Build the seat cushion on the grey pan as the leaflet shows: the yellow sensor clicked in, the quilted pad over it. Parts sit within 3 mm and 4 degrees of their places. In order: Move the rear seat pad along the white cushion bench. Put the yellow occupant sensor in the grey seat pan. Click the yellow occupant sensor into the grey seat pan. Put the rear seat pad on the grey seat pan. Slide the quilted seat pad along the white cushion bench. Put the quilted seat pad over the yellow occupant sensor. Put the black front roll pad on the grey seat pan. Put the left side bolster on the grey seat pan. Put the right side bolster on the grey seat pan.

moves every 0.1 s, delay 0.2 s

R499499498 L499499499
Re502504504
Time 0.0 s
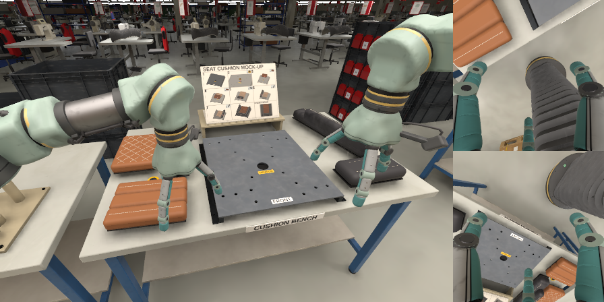C535 R567571334500600500402500479142t500418647i571541647m429541647e606491278 L475586332500600500598500521142t500582647i571459647m429459647e412539304 E487535

Re507509506
R499498499e511515508
R500501495500497501500t500508500i493496500m507496500e515517505 L498498499t500492500i493504500m507504500
R501505487501492503500t500512500i490494500m510494500e519518498 L495498501501500499500t500488500i489506500m511506500
R503512476502485505500t500511500i490495500m510495500e527521489 L491498502501500498500t500489500i490506500m510506500
R504517467502480507500t500508499i491495499m509495499e534528482 L488498503t500491500i491505500m509505500
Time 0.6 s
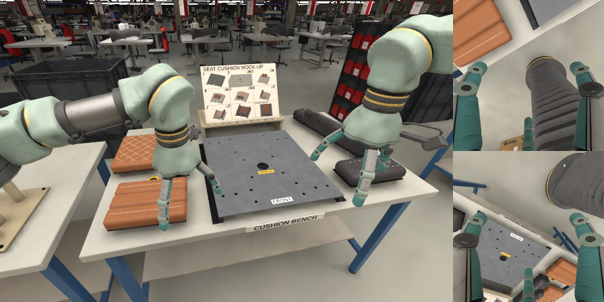C535 R567571333499600500403499477138t500423647i566538647m434538647e611496278 L475586332500600500598500521139t500577647i567461647m433461647e411539303 E487535

R505522460502475509500t500506500i491495500m509495500 L486499504501501497500t500494500i490506500m510506500
R505525457502472510500t500505500i492495500m508495500 L484499506502501497500t500495500i491505500m509505500
R505526455502471511500t500506500i496497500m504497500 L482499508502501497500t500495500i497502500m503502500
R505526455502470511500t500507500i497498500m503498500 L480498509502501497500t500493500i498501500m502501500
R504525457503470510500t500508501i484491500m516491500 L478499509502501496500t500492500i485509499m515509499
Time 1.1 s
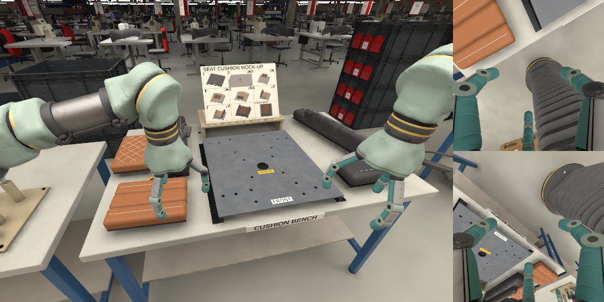C535 R569580319487599501416489447108t500436647i552530647m448530647e628513267 L470586335504600502598496520107t500564647i552470647m448470647e405540301 E487535

R501523460503470510500t500499500i499499500m501499500 L477499510502501496500t500501500i499501500m501501500
R497520466504470509500t500501500i497498500m503498500 L476499510503501496500t500497500i494503500m506503500
R493517472505470508500t500500499i507504499m493504499 L475498511503501496500t500500499i506496500m494496500
R489513481506470507500 L475498511503501495500
R484509489507470506500 L475498511502501495500t500501500
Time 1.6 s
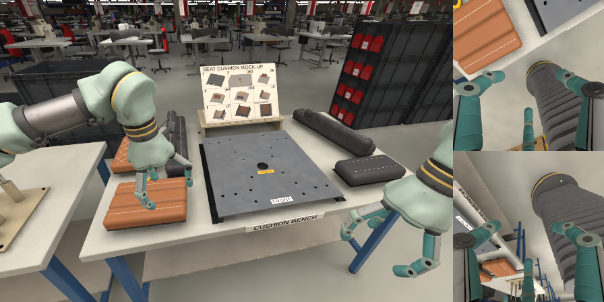C535 R569591302472596497450482415094t500441647i546526647m454526647e638530256 L460586340509599505598490519093t500558647i545474647m455474647e397542297 E487535

R480506497508471506500 L477498510502501496500
R478503503508473505500 L479499510502501496500
R478500506508476504500e499563542 L481499508502501497500
R480499507507479504500 L482498507502500497500
R481498507507482504500 L484498506502500497500
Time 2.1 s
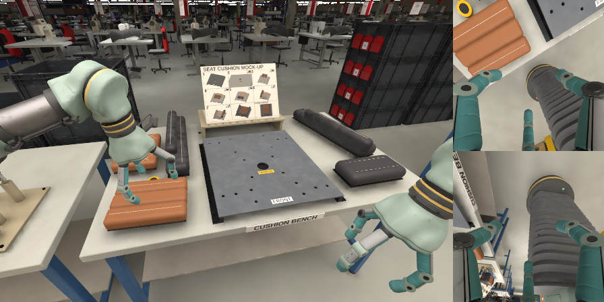C535 R562594300466594493492490401100t500442646i550529646m450529646e639542264 L451586345516598507597483517100t500558647i550471647m450471647e391544293 E487535

R482498507507483503500 L485498506
R480498507507481503500 L484499506502501497500
R475498509508477503500 L480498507502501497500
R470497512510474504500 L477498509502501496500
R465497517512472504500 L476498510502501495500
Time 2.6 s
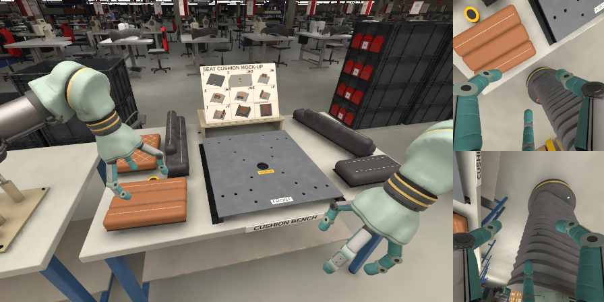C535 R553594303463593493521501402100t500442646i550529646m450529646e632570283 L444586348520598510596479516100t500558647i550471647m450471647e387545290 E487535

R460496523512472504500 L476499511502501495500
R455495529513472504500 L476499511503501495500
R451494534513474504500 L475499511503501496500
R449494538513477503500 L475498510503501496500
R449493540512480503500 L476498510503501496500
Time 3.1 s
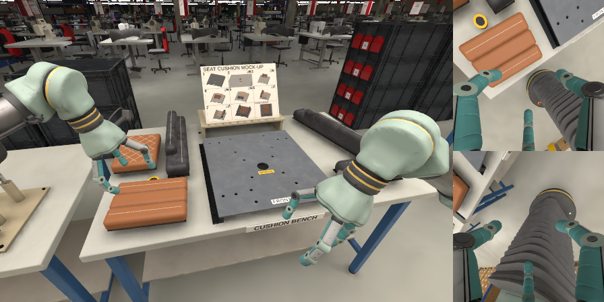C535 R537593313461592493558519421100t500442646i550529646m450529646e616576304 L435585354527596512595472513100t500558647i550471647m450471647e384547287 E487535

R449493541512482502500 L476498510502501496500
R450493541512483503500 L476498511502501496500
R450493540512484503500 L476498511502501496500
R450493541512484503500 L476498511503501495500
R450493541512484502500e454491524 L477498510503501495500
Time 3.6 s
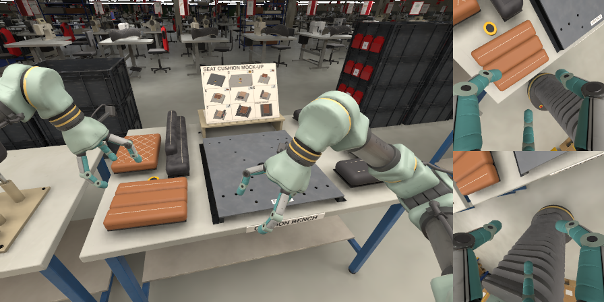C535 R516591331459591496577533446100t500442646i550529646m450529646e596573321 L425585359533593515593466511100t500558647i550471647m450471647e382547285 E487535

R450493541512483502500e451491522 L477498510503501496500
R450493541512483503500 L477499510502501496500
R450493541512483503500 L478499510502501496500
R451493541512484503500 L480498509502501496500
R451493541512484503500 L482498508502501497500
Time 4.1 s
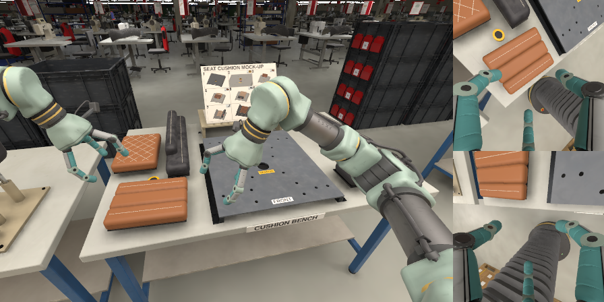C535 R494588350456590501587542473100t500442646i550529646m450529646e576568330 L415585364540590517591459508100t500558647i550471647m450471647e382548285 E487535

R451493541512483503500 L483498507502500497500
R452493540512484503500 L485498506502500498500
R455493538511484502500 L487498505502500498500
R460494534510487502500 L490498504502501498500
R468494527508489502500 L492498504
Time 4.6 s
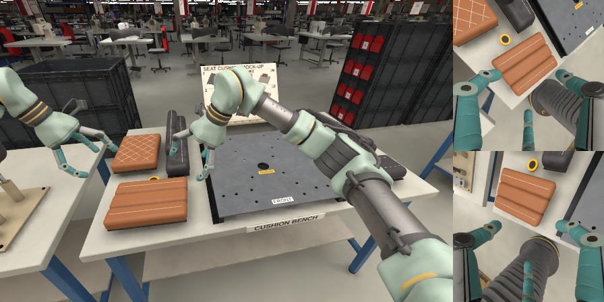C535 R473586368453588504588547503100t500442646i550529646m450529646e555560334 L407584368544588519589454506100t500558647i550471647m450471647e385547287 E487535

R478496519506493502500 L495498502501500499500
R489497510504496502500 L498498500
hold
L502499498500500500500
L502499498
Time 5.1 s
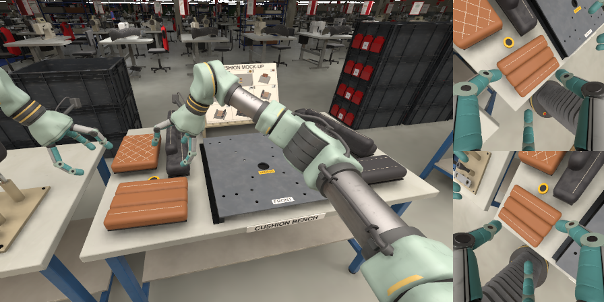C535 R461584378450587506586548520100t500442646i550529646m450529646e544556334 L404584370546586520588452505100t500558647i550471647m450471647e386547288 E487535

R502498498500500500500
hold
hold
hold
R502498498 L503498497
R503497498 L504497496
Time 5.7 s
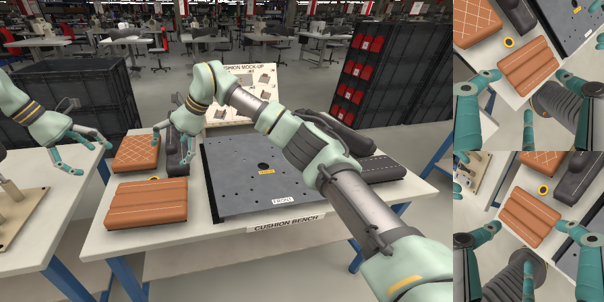C535 R461584378450586506586548520100t500442646i550529646m450529646e544556334 L404584370546586520588452505100t500558647i550471647m450471647e387547289 E487535

hold
hold
R501498498
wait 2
R501500498 L502500498
R502506498e495510499 L502505498e506509506
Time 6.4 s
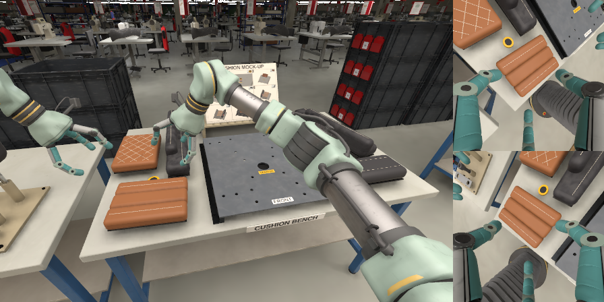C535 R461584378450586506586548520100t500442646i550529646m450529646e544556334 L404584369546586520588452505100t500558647i550471647m450471647e386547288 E487535

R502515499e495519499 L502514498e506518506
R502525499e495527499 L502524498e506527505
R501530499e496530500 L502530499e505530504
R501530499e497530500 L502531499e504530504
R501527499e497527500 L502527498e504527504
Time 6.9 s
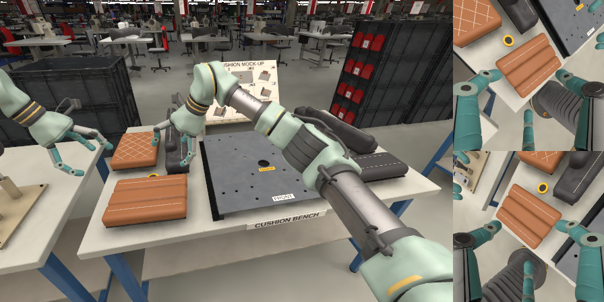C535 R461585378450587506586548520100t500442646i550529646m450529646e544557334 L404585370546586520588452505100t500558647i550471647m450471647e386548288 E487535

R502523499e497525500 L502523497e505525504
R502517498e496521500 L502516497e506521505
L502508498
hold
hold
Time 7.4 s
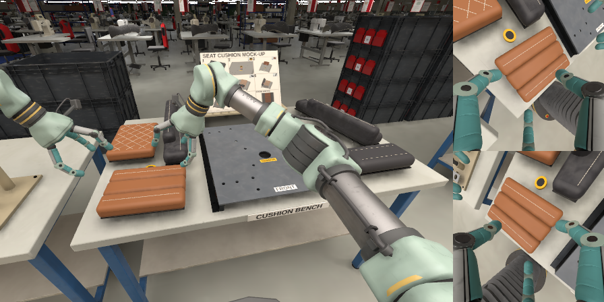C535 R461584378450586506586548520100t500442646i550529646m450529646e544557334 L404584370546586520588452505100t500558647i550471647m450471647e386547288 E487535

hold
hold
hold
E503502
E521511
E548525
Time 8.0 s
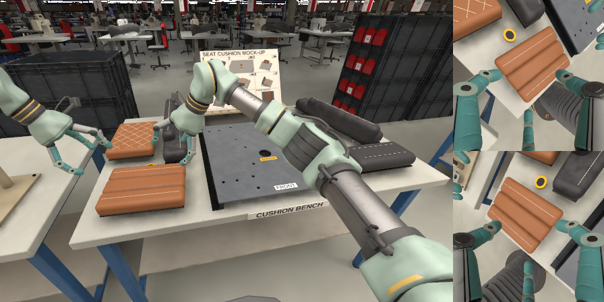C535 R462584378450586506586548520100t500442646i550529646m450529646e544557334 L404584370546586520588452505100t500558647i550471647m450471647e386547289 E487535

E574538
R501499499 E584542
E569535
hold
hold
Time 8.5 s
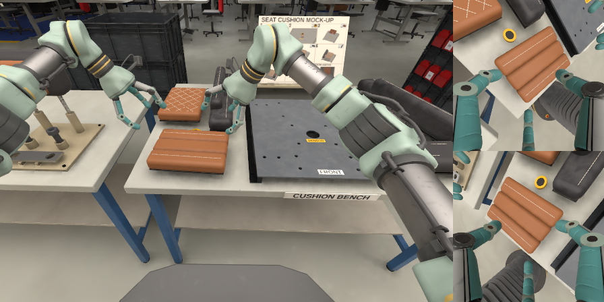C544 R510580384455586521587548492100t500442646i550529646m450529646e575553317 L453580394550586505585452478100t500558647i550471647m450471647e410543322 E505544

hold
hold
hold
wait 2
R503509498 L499510498
R505521497 L497521499
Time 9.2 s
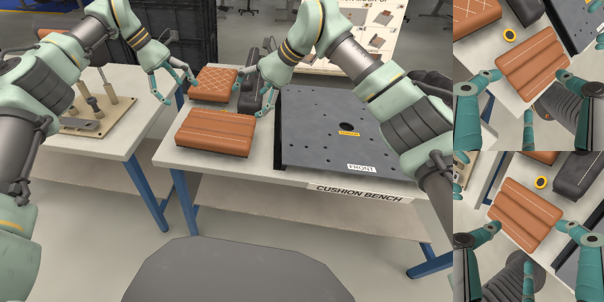C546 R520580383456586524587548487100t500442646i550529646m450529646e580553312 L464580397550586502583452472100t500558647i550471647m450471647e417543329 E509546

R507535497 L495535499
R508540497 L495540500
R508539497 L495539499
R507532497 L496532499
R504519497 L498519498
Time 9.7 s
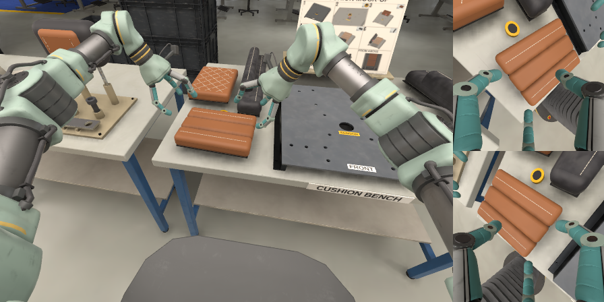C546 R522593383456587524587548486100t500442646i550529646m450529646e584562310 L462593398550586501583452472100t500558647i550471647m450471647e415551328 E509546

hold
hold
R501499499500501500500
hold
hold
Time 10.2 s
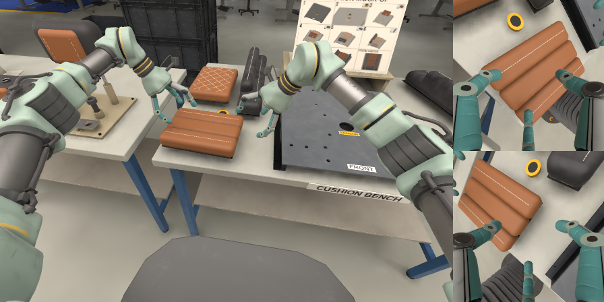C546 R523598382456586525587548486100t500442646i550529646m450529646e585565309 L461598398550586502583452472100t500558647i550471647m450471647e414554328 E509546

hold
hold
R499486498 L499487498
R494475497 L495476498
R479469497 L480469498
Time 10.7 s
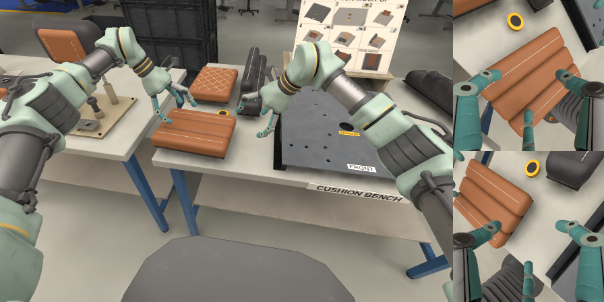C546 R523598383456587525587548486100t500442646i550529646m450529646e585565309 L461598398550586501583452472100t500558647i550471647m450471647e414553328 E509546

R463475496e471487510 L464473496500501500500
R453492496e464498510 L453490496
R453508496 L453508496
R466522497 L467522497
R482525498 L483526497
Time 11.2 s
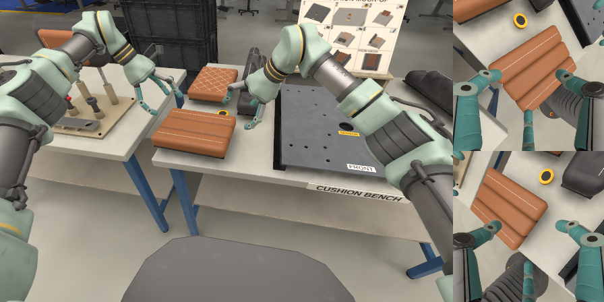C546 R509591382456587525587548486100t500442646i550529646m450529646e575561313 L447591398551586501583452471100t500558647i550471647m450471647e411548327 E509546

R495519498 L496518497
hold
hold
L501499497
hold
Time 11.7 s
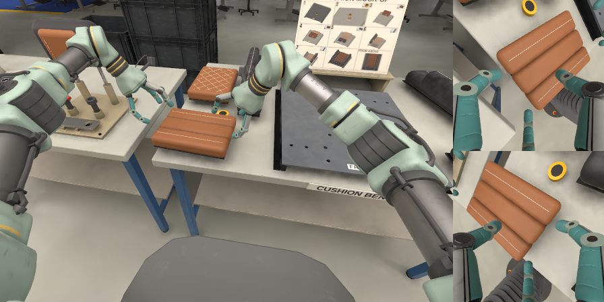C546 R504598382456587525587548486100t500442646i550529646m450529646e572565313 L442598398551586501583452471100t500558647i550471647m450471647e409551326 E509546

hold
hold
R502499499
hold
hold
hold
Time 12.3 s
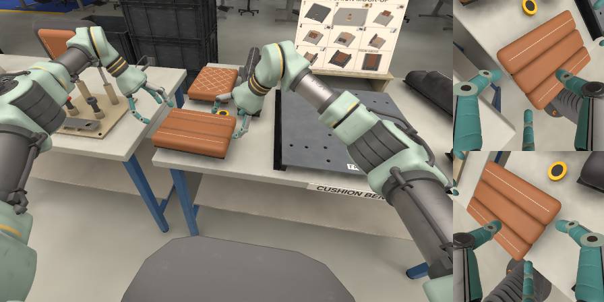C546 R504598382456587525587548486100t500442646i550529646m450529646e572565313 L442598398551586501583452471100t500558647i550471647m450471647e410551326 E509546

R500509499 L501508496
R500519499 L501519496
R500531499 L501531496
R500534499 L501535497501500500500
R498531499 L504531496
R495523500 L507523495
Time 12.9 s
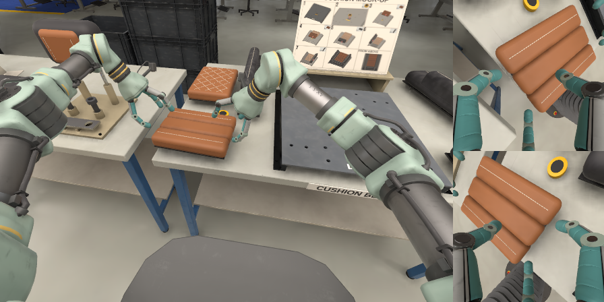C546 R504605382456587525587548486100t500442646i550529646m450529646e572571312 L442606397550586501583452471100t500558647i550471647m450471647e409557326 E509546

R491512500 L511511495
R488505501 L513504494
R486500501 L515499494
R487499502 L515499494
R490498501i500499501 L513499495
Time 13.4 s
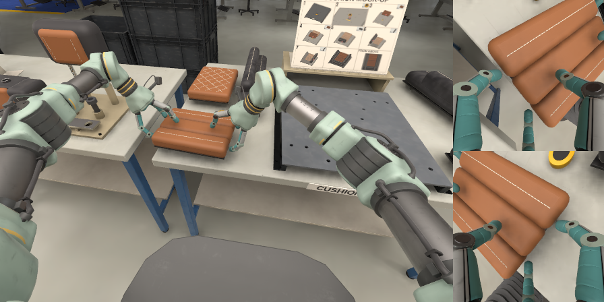C546 R501614383456587525587548486100t500442646i550529646m450529646e568574312 L446614396550586502583452471100t500558647i550471647m450471647e407561324 E509546

R492497500i500496501m500495501 L511498496i500504500m499504500
R494489499i499494501m501494501 L509489497i499506501m500505501
R495478498i498493501m502493502e494492502 L508478497i498507501m500506501
R495468498i498492501m503492502 L508468497i498508501m501507501
R496464497m503490501 L507465495i498509501m500511501
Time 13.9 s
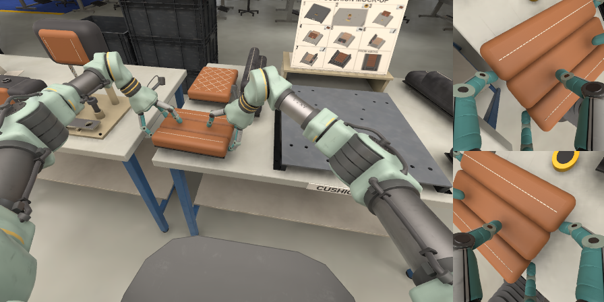C546 R499613384458587525587546485105t500442646i551535646m449536646e566571313 L447612396549587502584454472105t500558647i550464646m450464646e407560324 E509546

R496473497i497490501m504489501 L507473495i498510501m500512501
R496484497i497489501m504488501 Li498512501m500513501
Ri497489501m504486501 Li498512501m502512501
Ri497488501m504485501 L508497497499501499500i499513500m502513500
Ri497487500m505484500 Li499514500m502514500
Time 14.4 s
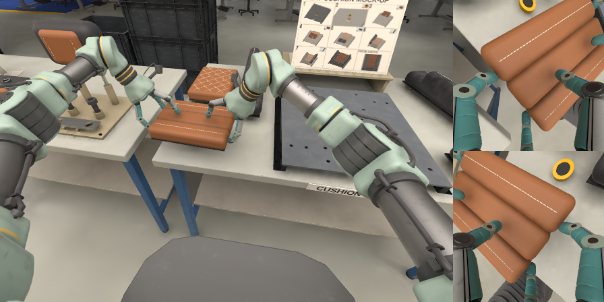C546 R499603384458587525587547485105t500442646i550535646m449537646e566567314 L447603396549587503584454471104t500558647i549465646m449465647e406555324 E509546

Ri497486500m505483500 Li499515500
Ri497486500m505482500 Li499515500m502515500
Ri497485500m505482500 Li499516500m502516500
Ri497484500m505481500 Li499517500m502516500
R494496498m505480500 Li499517500m502517500
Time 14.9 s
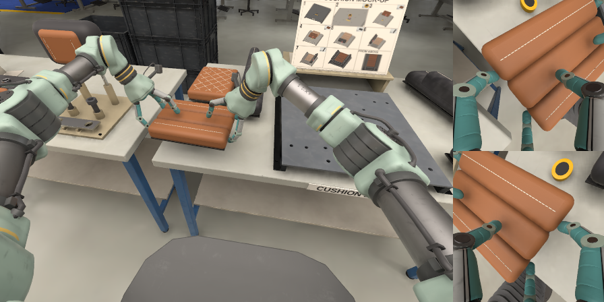C546 R500604383458587524587546485103t500442646i550532646m449534646e566567314 L446603396548588503584454472103t500558647i550467646m450467646e406555324 E509546

R502496496i497484500m505479500 L519496493i499518500
R512495493501498503500 L530496489500500497500i499518500m501518500
R527495489501497503500i497485500m505479499 L546496483500499497500i499519500m501518499e501513500
R538495487501496503500i497485500m506479499 L558496479499499497500e504514500
R545496485501496502500 L565496477499499497500m501518499e510515504
R547496485501496502500m506479499 L567496477499499497500i498518499
